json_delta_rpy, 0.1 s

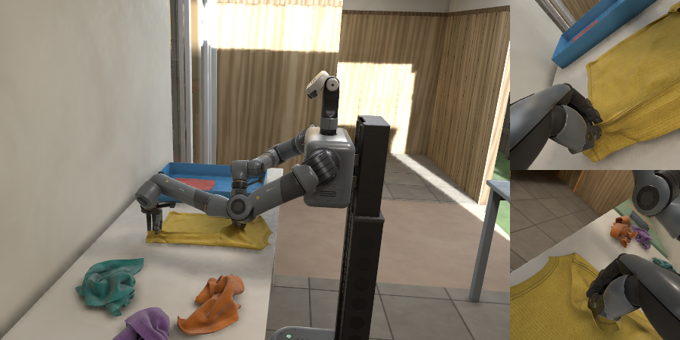R 362 2 864, 0 0 -100, -7 100 0, 0, tips 17 49 119, 24 56 125, 6 56 125, -13 50 121. L 689 78 840, 0 0 -100, -21 98 0, 0, tips 16 -45 120, 24 -58 124, 6 -57 124, -13 -52 121. Base. Camera 183 1628 1605, 8 -95 -30, -100 -9 3

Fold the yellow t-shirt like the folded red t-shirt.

{"right": {"position": {"x": 0.2, "y": -4.9, "z": -5.8}}, "left": {"position": {"x": -0.8, "y": -2.2, "z": -2.3}}}
